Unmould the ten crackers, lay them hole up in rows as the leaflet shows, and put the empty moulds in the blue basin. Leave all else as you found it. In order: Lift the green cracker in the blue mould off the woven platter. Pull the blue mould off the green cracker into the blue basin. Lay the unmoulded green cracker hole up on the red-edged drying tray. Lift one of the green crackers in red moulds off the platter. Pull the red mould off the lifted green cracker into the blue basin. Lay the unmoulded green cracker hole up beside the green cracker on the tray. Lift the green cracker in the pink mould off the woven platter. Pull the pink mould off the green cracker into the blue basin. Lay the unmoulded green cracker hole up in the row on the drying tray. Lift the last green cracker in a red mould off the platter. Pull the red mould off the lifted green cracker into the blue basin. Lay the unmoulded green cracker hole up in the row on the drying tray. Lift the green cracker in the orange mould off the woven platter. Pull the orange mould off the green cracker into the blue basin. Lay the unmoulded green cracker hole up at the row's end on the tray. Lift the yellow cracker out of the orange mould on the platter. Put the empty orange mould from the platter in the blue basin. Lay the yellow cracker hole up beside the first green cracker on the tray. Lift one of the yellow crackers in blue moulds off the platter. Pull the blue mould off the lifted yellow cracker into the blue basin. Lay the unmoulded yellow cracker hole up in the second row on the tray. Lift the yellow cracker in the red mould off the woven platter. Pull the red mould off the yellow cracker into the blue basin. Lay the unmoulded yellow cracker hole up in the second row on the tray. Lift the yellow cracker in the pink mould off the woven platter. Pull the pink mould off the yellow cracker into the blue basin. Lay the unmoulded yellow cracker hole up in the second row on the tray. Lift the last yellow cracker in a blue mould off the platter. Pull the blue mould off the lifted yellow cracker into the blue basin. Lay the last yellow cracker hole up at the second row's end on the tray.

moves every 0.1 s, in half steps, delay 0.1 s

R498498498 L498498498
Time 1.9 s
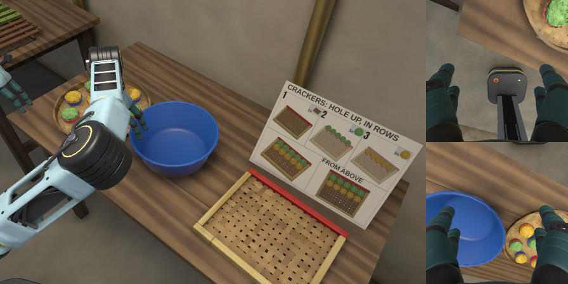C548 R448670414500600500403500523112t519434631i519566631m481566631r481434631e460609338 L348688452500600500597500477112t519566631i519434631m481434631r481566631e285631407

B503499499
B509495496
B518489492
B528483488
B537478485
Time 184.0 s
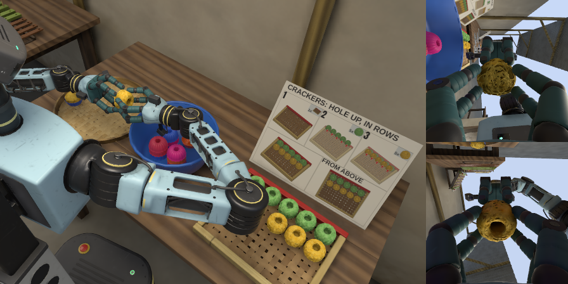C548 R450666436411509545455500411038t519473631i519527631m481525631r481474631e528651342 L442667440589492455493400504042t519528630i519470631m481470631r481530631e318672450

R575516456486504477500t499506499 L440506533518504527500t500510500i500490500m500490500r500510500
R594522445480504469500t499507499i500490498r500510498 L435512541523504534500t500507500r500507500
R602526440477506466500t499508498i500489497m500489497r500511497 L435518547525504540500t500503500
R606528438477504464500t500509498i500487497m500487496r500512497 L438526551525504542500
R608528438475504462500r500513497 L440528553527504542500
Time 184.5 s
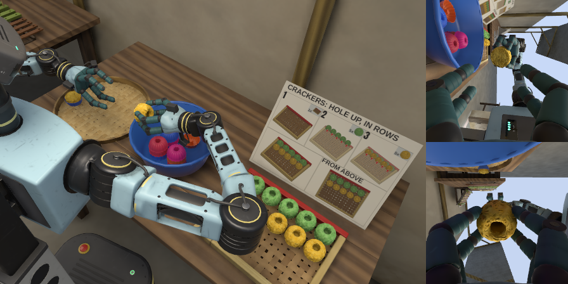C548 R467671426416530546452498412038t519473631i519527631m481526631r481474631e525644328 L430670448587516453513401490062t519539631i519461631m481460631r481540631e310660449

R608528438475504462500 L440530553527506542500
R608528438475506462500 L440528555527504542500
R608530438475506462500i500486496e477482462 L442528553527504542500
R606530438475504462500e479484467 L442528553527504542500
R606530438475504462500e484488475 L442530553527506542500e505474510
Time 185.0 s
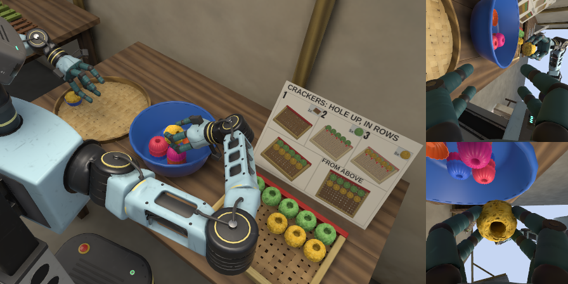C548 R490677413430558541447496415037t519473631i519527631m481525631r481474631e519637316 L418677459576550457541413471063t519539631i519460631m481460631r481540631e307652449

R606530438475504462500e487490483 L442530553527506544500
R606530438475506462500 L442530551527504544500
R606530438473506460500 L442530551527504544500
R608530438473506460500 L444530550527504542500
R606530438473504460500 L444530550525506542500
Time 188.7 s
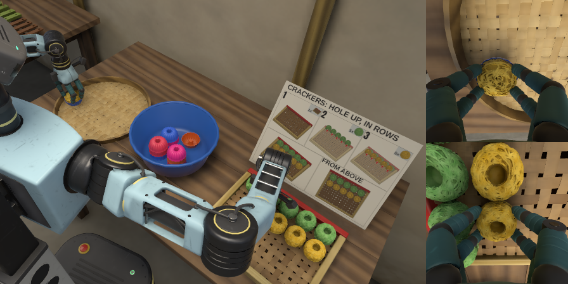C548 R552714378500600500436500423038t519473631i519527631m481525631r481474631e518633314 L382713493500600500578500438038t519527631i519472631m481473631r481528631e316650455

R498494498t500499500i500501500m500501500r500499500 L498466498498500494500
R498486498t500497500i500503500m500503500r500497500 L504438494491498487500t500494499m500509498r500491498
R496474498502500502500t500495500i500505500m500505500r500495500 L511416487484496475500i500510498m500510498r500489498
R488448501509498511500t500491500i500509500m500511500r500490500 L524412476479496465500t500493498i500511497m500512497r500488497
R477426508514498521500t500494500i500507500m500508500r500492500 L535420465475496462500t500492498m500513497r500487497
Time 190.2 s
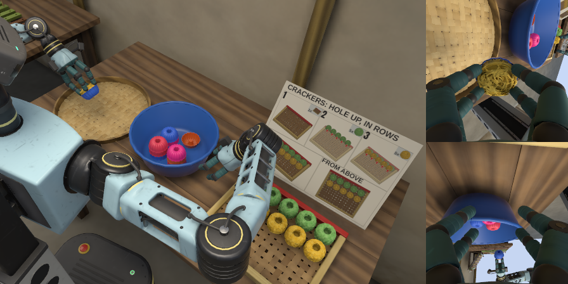C548 R513688400449580531444496417057t519464631i519536631m481536631r481464631e516634311 L409682468563569463556427460038t519526630i519472630m481473631r481527631e308649450

R379456567529494544500 L566466439473494456500e498514496
R381456565529494544500 L565466437473494456500
R381456565529494544500 L565466437473494456500
R381456567527494544500 L565468435473496456500
R379456567527494544500 L565468437473496456500
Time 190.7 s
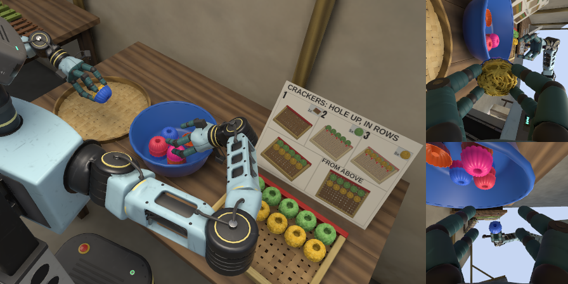C548 R488678414427554541449497414057t519464631i519536631m481536631r481464631e519637315 L423674455581538455531408478038t519526630i519472630m481473631r481527631e308652449

R379458567527494544500 L565468437473496458500
R379458567527496544500 L568472439473494458500
R381460565527496542500 L570476443473494458500
R398464556523498536500 L564484451475494464500
R419472542518498529500 L551492464482496471500
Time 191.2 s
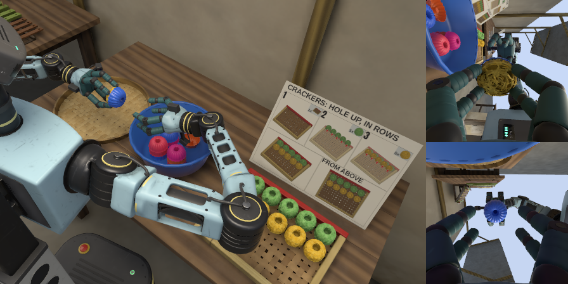C548 R463669429413521545454499411057t519464631i519536631m481536631r481464631e526644329 L438668443588504453503400497038t519526630i519472630m481473631r481527631e313663451

R450482524 L532496477489498483500
L515498489495498490500
hold
hold
hold
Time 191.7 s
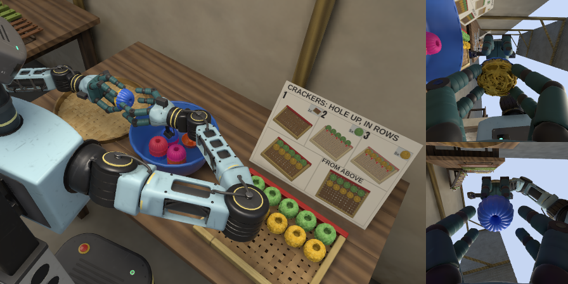C548 R455666433411509545455500411057t519464631i519536631m481536631r481464631e528649337 L443667440589491455492400504038t519526630i519472630m481473631r481527631e319672451

L498500498
R486500505t499505500i500495500m500495500r500505500
R465502517e505508536
R457502521t500505500i500495500m500495500r500505500
R469502516t500505500i500495500m500495500r500505500
Rt500501500i500495500m500495500r500505500
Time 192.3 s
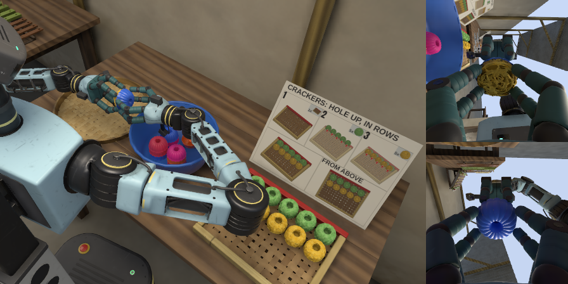C548 R450666436411509545455500411048t519468631i519532631m481532631r481468631e528650341 L443667440589491455492400504038t519526630i519472630m481473631r481527631e319672450

Ri500499500m500499500r500501500
Rt500504499i500495499m500494499r500505499
Rt500508499i500490498m500489498r500511498
Rt500510498i500486497m500485497r500514497
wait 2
R500498496
R506498494
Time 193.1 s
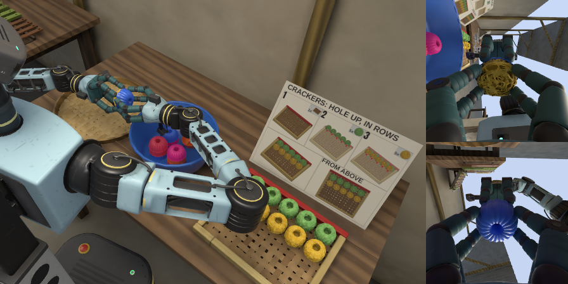C548 R449666437411509545454500411044t519470631i519530631m481530631r481470631e528650342 L443667440589491455492400504038t519526630i519472630m481473631r481527631e319672450

R521498488
R537498483498500496500 Li501512498m501513497r501488498
R545504487493500486500
R542512493488498475500
R534520503483498465500
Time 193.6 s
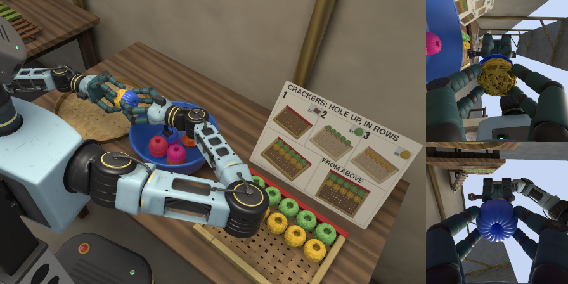C548 R454666435412512545454500411043t519470631i519529631m481530631r481471631e528649338 L443667440589491455492400504038t519526630i519472631m481473631r481527631e319672450

R529526512481500457500 Li501512498m501512497r501488497
R525528518479500456500 Lt499493498i501512497m501512497r501488497
R524528520478500454500 Li501512497m501513497r501488497
R522528520476500454500 Li501512497m501513497r501488497
R522528520476502454500 Lt499495499i501507498m501508498r501492498
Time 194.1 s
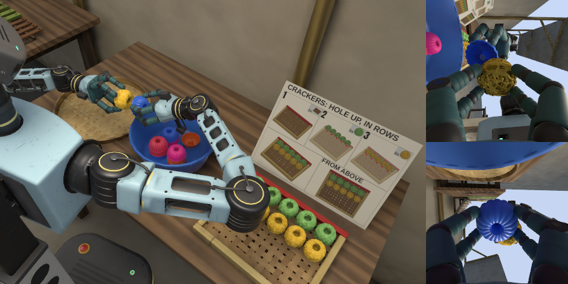C548 R461672437419542540455500411043t519470631i519529631m481530631r481471631e528647341 L443667440589491455492400504037t519526630i519473631m481473631r481527631e319672450

R522530520476502454500 Li501507498m501508498r501492498
R521530518478502454500 Li501507498m501508498r501492498
R522530520478502454500 Li501509499m501510498r501492498
R521528518478500454500 Lt500494499i501510498m501511497r501491498
R522528520478500454500e492478573 Lt500493499i501512498m501513497r501489498
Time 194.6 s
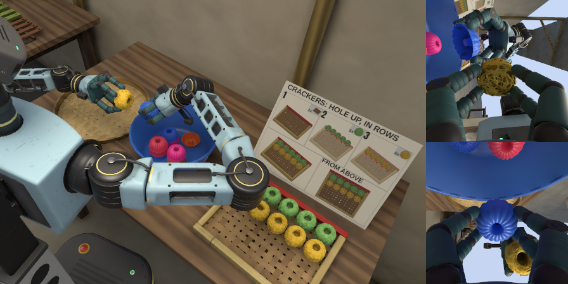C548 R466679441438572531455500411043t519470631i519529631m481530631r481471631e529645353 L443667440589491455492400504038t518526630i519472631m481472631r481527631e319672450

R519530519478500454500e488476575 Li501512498m501513497r501488498
R519530519478500454500e482474580 Li501512497m501513497r501488497
R519532519476500454500 Lt499495499i501507498m501509498r501493498
R522536520476500454500 Li501507498m501508498r501493498
R522544520478500454500 Li501508499m501509498r501492498
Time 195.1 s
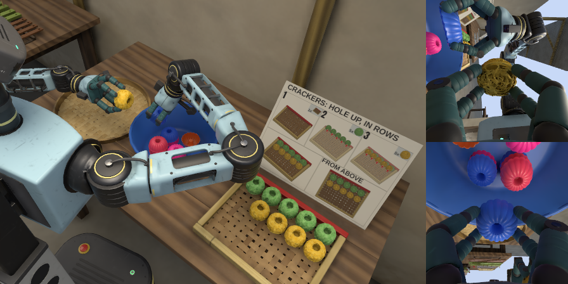C548 R472687445465592517455500411043t519470631i519529631m481530631r481471631e527640368 L443667440589491455492400504038t519526631i519472631m481473631r481527631e319672450

R522566520479500456500 Lt500495499i501508499m501509498r501492499
R519586519481500457500
R517594515485500467500
R511586509490500479500
R506562504495500488500
